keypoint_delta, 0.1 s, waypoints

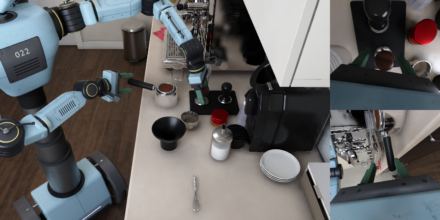R -156 718 974, 65 35 68, -14 93 -35, 52. L 148 763 945, 29 95 -10, -29 -1 -96, 78. Camera 1721, -1 67 75, 100 2 0

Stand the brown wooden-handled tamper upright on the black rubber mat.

R499500500501500500502500500 L495438501501499500502499500
